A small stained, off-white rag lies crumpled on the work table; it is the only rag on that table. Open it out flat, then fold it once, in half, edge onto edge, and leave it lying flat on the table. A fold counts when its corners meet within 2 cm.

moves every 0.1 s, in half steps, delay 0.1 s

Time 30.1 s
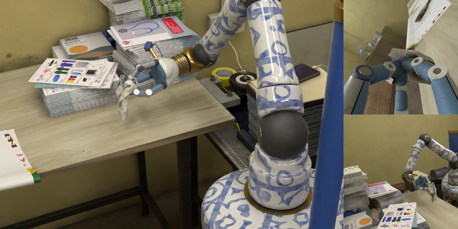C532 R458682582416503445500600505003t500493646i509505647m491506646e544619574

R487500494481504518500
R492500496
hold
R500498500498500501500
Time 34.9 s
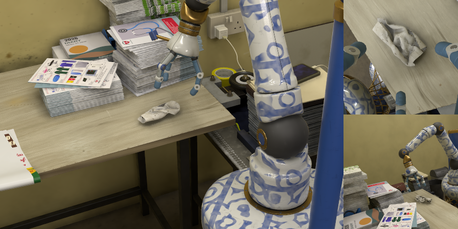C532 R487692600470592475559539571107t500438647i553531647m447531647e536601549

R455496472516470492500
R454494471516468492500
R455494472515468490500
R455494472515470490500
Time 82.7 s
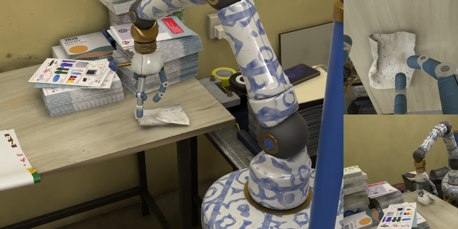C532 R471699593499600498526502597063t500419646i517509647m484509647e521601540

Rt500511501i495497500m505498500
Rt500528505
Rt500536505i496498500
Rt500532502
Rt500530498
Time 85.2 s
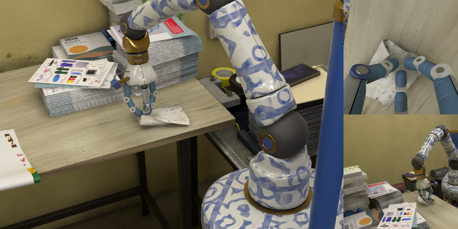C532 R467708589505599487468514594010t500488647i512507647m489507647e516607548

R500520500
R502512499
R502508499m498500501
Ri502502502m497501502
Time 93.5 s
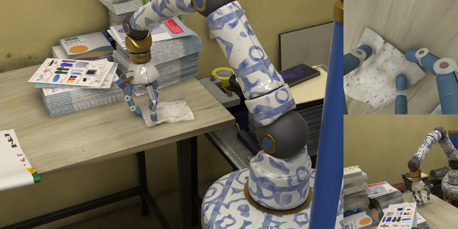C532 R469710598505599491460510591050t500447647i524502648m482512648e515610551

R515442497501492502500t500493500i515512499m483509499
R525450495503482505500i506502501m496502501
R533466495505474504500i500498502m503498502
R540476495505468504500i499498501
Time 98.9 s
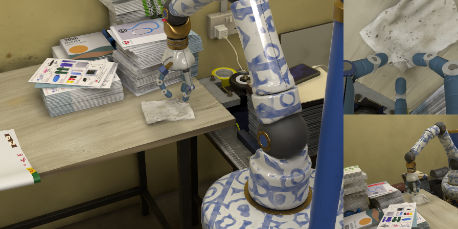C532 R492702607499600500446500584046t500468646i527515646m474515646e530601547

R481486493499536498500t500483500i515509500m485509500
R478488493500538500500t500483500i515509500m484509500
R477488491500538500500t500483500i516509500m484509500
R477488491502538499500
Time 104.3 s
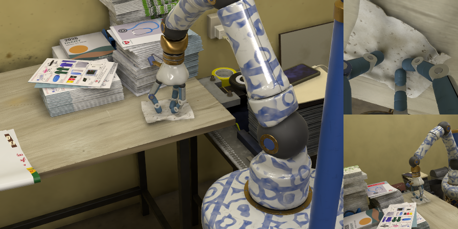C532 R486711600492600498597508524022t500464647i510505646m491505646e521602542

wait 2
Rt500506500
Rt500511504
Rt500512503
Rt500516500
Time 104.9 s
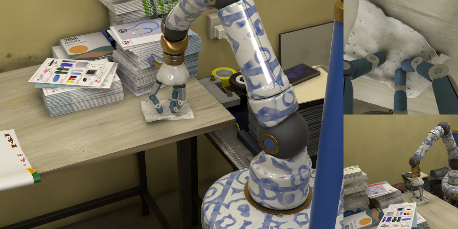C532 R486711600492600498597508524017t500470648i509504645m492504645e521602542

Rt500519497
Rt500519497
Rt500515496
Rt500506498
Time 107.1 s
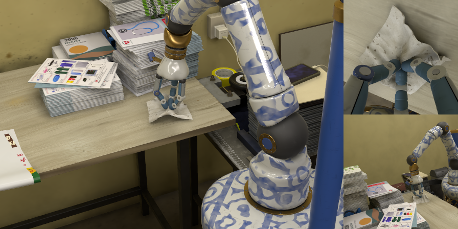C532 R484707599483598489594520527002t500492647i508505647m493505646e524602543

R477458491477488527500
R480468492480488531500
R483480492481490532500
R486486493482494534500
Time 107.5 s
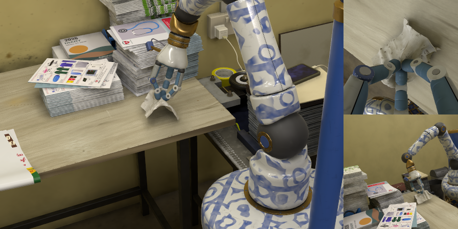C532 R480698597465590472585542531002t500492647i508505646m493505646e528602548

R486490493483494536500e523512535
R484492491483494536500
R483494492483494536500
R480494492485494534500
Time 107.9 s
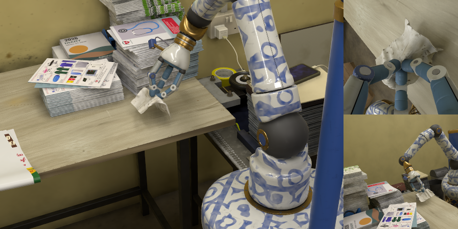C532 R476696594447574460570565528002t500492647i508505646m493505646e532605554

R482496491485494534500
R481496489483494533500
R479496490482494534500
R480496492483496536500
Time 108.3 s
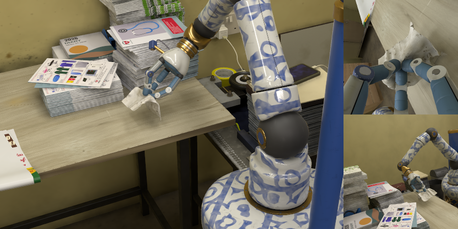C532 R471694592433555450551583522002t500492647i507505646m493506646e534609562

R481498489485496534500
R481496489485494534500
R479496490485494534500
R479498490483494533500
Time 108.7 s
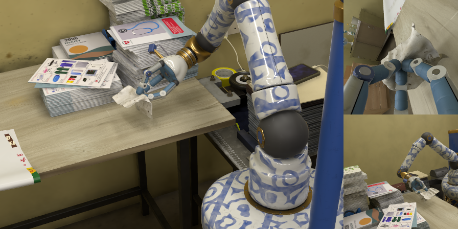C532 R467693590425533443531594514002t500492647i507505646m493506646e535616570

R481498489483494533500
R484498491486496529500
R487498494490498521500
R492498496495498511500
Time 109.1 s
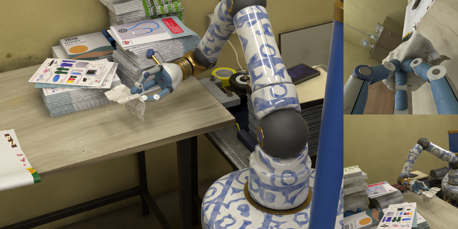C532 R463691588423507437506600504002t500492647i507505646m493506646e536625578

hold
hold
hold
hold
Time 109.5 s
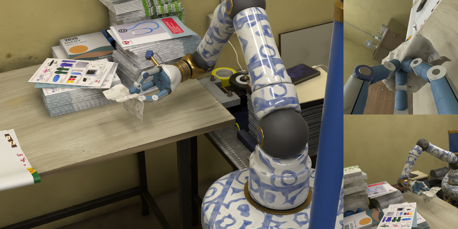C532 R462691587423504436503600502002t500492647i507505646m493506646e536628580

hold
hold
hold
R509510506494500506500
R519522514492500510500
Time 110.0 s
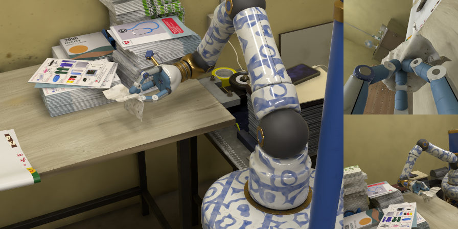C532 R462691587423504436503600502002t500492647i507505646m493506646e536627580

R529532526498500504500
R537534530504500495500
R541534533513500487500
R537530530517500479500
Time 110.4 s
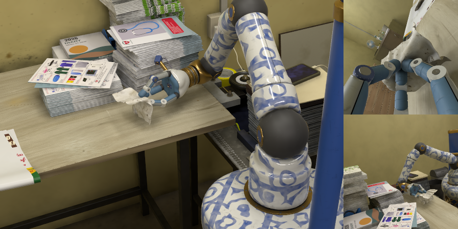C532 R469698593423503436502600501002t500492647i507505646m493506646e538634584

R530522523521500474500
R521514517523498473500
R516512513524498472500
R515512512524500472500
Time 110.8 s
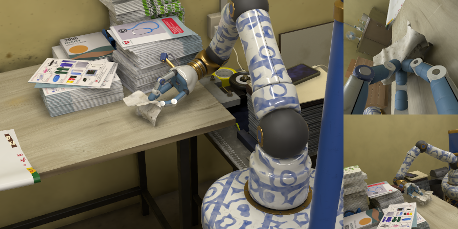C532 R475703598426526438520597517002t500492647i507505646m493506646e538630582

R514512510524500472500
R511512509524500472500
R511512509523500470500
R510512508522500471500
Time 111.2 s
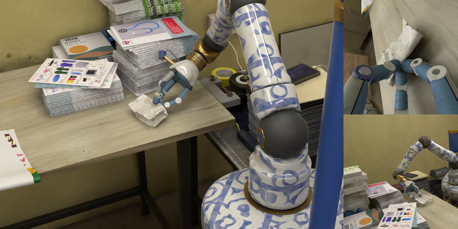C532 R477706600432548444537588531002t500492647i507506646m493506646e535622576

R506510506519500478500
R505508504513500484500
R502504503508500490500
hold
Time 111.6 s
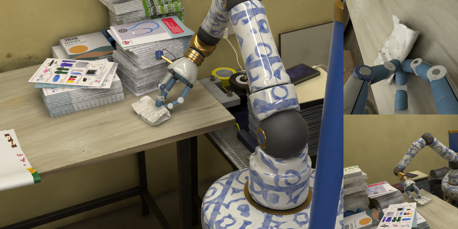C532 R479709601442566452551575542002t500492647i507506646m493506646e532617570

R500500500
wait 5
Rt500503498i501499500m499499500
R500498500t500492500i506502500m494502500
R499496498503498498500t500485500i513506500m487505500
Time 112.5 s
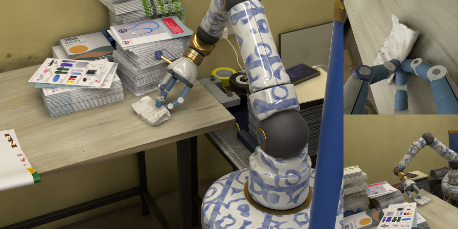C532 R479709602443567452552575542003t500491646i508506647m492506646e531617570

R499496498512498489500t500484500i513506500m487506500
R499498498519500478500t500493500i507504500m493504500
R501498497524500472500i502501500
R499498498525500469500t500502500m501500500
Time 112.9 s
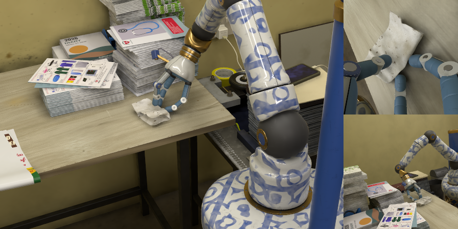C532 R479709601450576459559564549030t500477646i520511646m480511646e530614566

R499498498525500469500i499500500
R500498500525500469500
R500500500526500471500
R500500500526500471500
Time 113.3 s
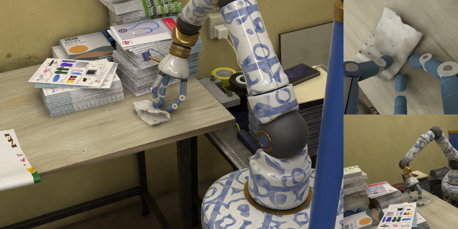C532 R480709602469591474570540558028t500478646i519511646m481511646e525608556

R500500500525500469500
R499500498523500470500
R499502498523500473500
R499502498523500473500
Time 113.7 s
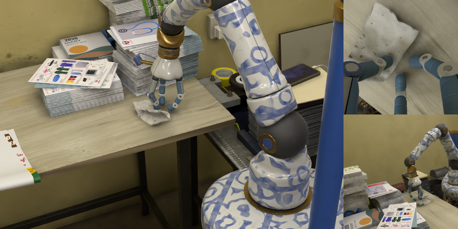C532 R480710602486598489576517563027t500478646i519511646m481511646e520605547

R496502498521500474500
R496502498517500479500
R499502498511500488500
hold
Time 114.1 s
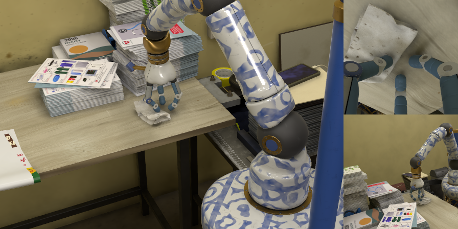C532 R480710602505600505577493563027t500478646i519511646m481511646e514605541

hold
hold
R500486500t500495500i504502500m496503500
R497466499t500488500i509505500m491505500
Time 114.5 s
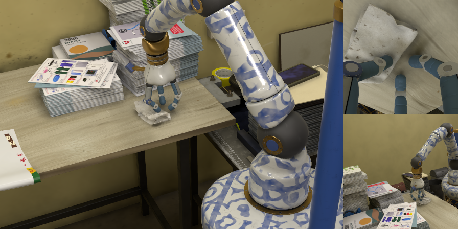C532 R480710602506600506577492563028t500478646i519511646m481511646e513605540

R485442496498500501500t500484500i513508500m487508500
R468428492495500503500t500483500i516509500m484509500
R446434488493500504500t500484500i516509500m484509500
R433448487492500506500t500483500i516509500m484509500
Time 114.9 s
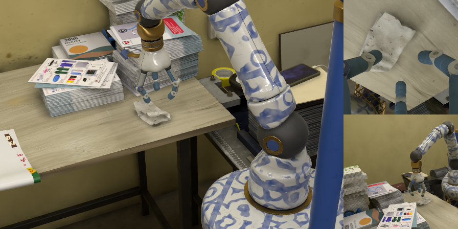C532 R476698601504600504577494563063t500459647i534520647m466520646e516603537

R439464488494500506500t500483500i516509500m484509500
R458476492496500505500t500487500i513507500m487507500
R479488495
hold
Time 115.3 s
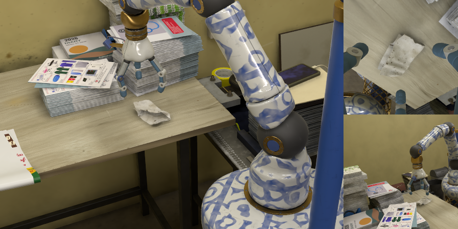C532 R465691599501600500577499564103t500440647i552530647m448530647e513604538

Ri501501500m499501500
hold
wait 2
Rt500518500i485492500m514492500
Rt500526501i482490501m517490501
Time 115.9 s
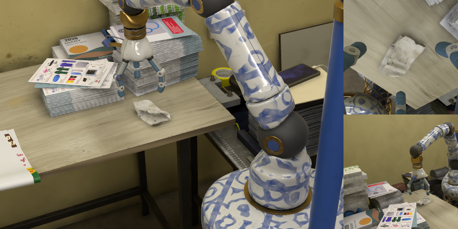C532 R465691599500600500577500564106t500439647i553531647m447531647e513604538

Rt500524501i484490501m513492502
Rt500521499i486492500m511493502
Rt500515499i486492500m512493502
Ri486492499m513493500
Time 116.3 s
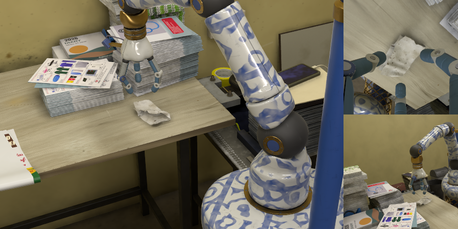C532 R465691599500600500577500564061t500467648i535520648m463521649e513604538

Ri490494499m514492499
Rm515492498
Rm512493498
hold
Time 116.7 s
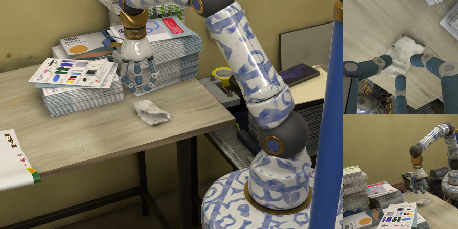C532 R465691599500600500577500564030t500477647i521512647m481511648e513604538

hold
hold
R502502499500494500500
R502504499500486500500
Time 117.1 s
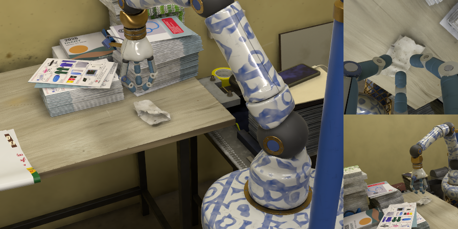C532 R465691599500600500577500564026t500477647i520512647m487508647e513604538

R506506498498478501500
R508508497498470501500
R509510496500464500500
R509512496500462500500
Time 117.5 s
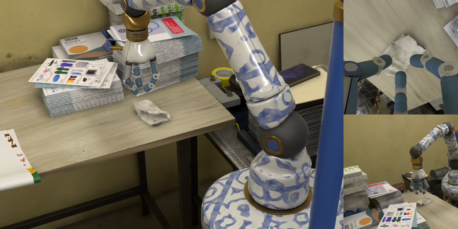C532 R466692598500600500564500577025t500477647i520512647m487508647e514604538

R509512496500462500500
R509512496500464500500
R509512496500464500500
R509512496498462501500
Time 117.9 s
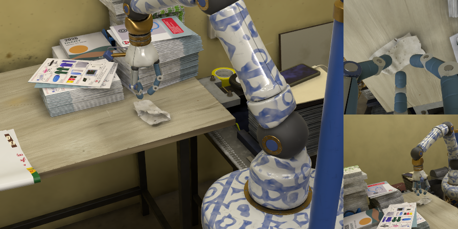C532 R468695597500600500541500591025t500477647i520512647m487508647e516603539

R509512496498462501500
R508512497500462500500
R508512497500462500500
R511512498500462500500
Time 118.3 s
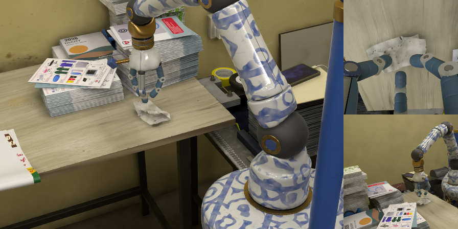C532 R470698597500600500515500599025t500477647i520512647m487508647e517603539

R508512497500464500500
R505514497500468500500
R505530497500478500500
R506544498500488500500
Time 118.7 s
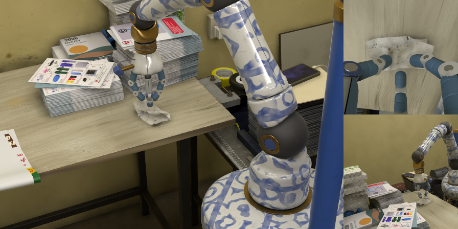C532 R471700596500600500492500600025t500477647i520512647m487508647e518603540

R504544499
R502536499
R502528499
R500522500
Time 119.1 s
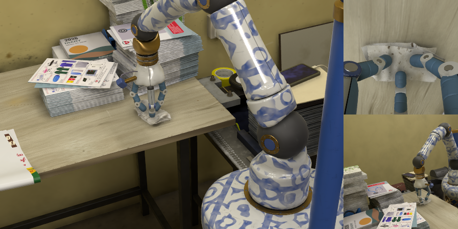C532 R472709596500600500487500599025t500477647i520512647m487508647e516604542

R500512500
hold
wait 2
Rt500488500i510506500m490506500
Rt500478501i515509502
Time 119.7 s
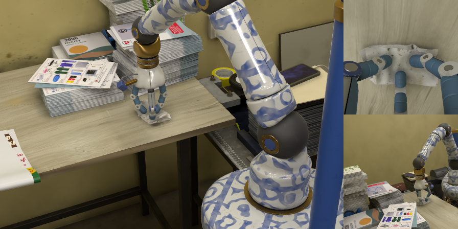C532 R472711596500600500487500599024t500477647i520511646m487507646e516605543

Rt500477501i516509502
Rt500476500i517510502
Rt500482500i517511502
R500506500500500500500t500489500i517511501
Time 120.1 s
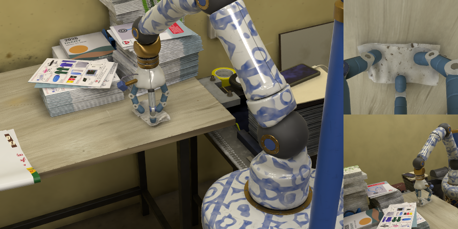C532 R472711596500600500487500599050t500457647i528515646m480512646e516605543

Ri516510501
hold
hold
Ri508504501
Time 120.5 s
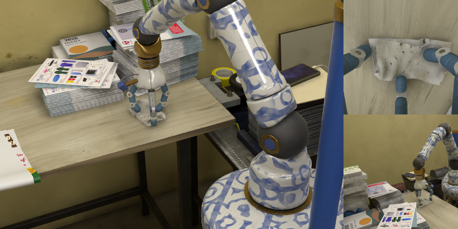C532 R472711596499600500487500599066t500446647i539523646m480513645e516605543

hold
hold
hold
R506506498
R514506496
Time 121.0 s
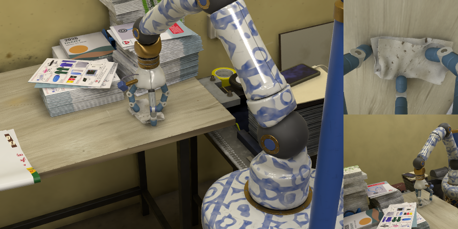C532 R472711596499600500487500599067t500446647i540524646m480513645e516605543

R526506492
R537504490
R538504489
R532502490
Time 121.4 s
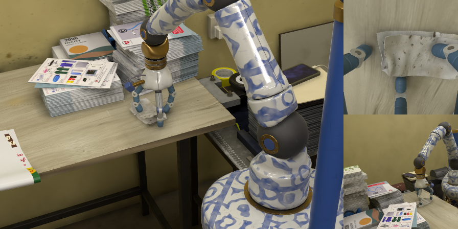C532 R478711594499600500486499599075t500446647i549528646m478513646e519603541

R520484494
R509468499
R502474499
R500488500
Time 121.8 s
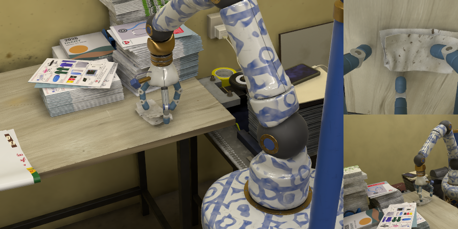C532 R481708593499600500487500599074t500446647i547527647m478513646e522601539

R500498500
hold
hold
hold
R488488496500504500500t500502500i498499500m477513500
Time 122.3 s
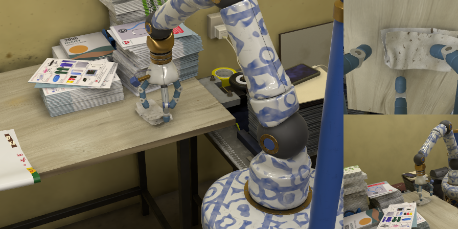C532 R481707593500600500487500599073t500446647i547527647m478513646e523600539

R474474491500508500500t500496500i503502500m472516500
R461460485500510500500t500492500i507504500m473515500
R453450484500514500500
R450448483500514500500
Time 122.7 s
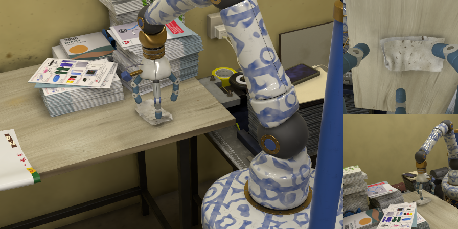C532 R475700591500600500493500600101t500441647i551529647m450529647e522600537

R453454484500514500500
R463466488500510500500
R476476492500506500500
R488488496
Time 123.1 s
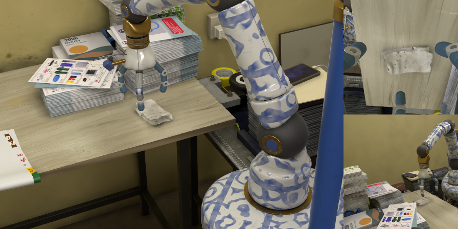C532 R467692588500600500501500600107t500438647i553531647m446531647e520600534

hold
R500500500
hold
Rt500515500i490494500m508496500
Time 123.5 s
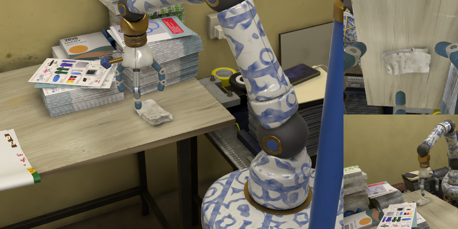C532 R466691588500600500502500600107t500438647i553531647m446531647e520600534

Rt500526501i481489500m520489500
Rt500525501i483490501m518490501
Rt500522499i485492500m515491500
Rt500514499i486492500m514492500
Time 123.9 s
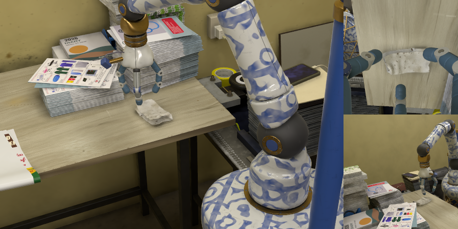C532 R466691588500600500502500600069t500461648i538522647m461522647e520600534

Ri486492499m514492499
hold
hold
hold
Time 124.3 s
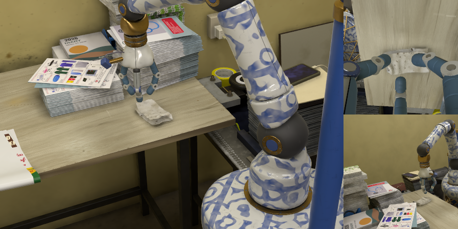C532 R466691588500600500502500600035t500475647i522513647m477513647e520600534

hold
R509508503500508500500
R522520507500516500500
R537534512500524500500
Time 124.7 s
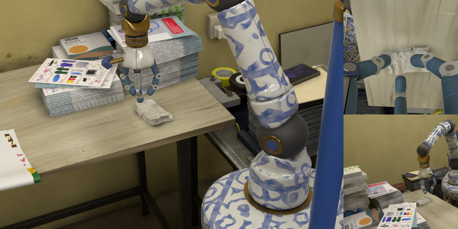C532 R467692588500600500506500600033t500475647i521512646m479512647e520600534

R546544515500530500500
R538554510500526500500
R524556503500516500500
R509552496
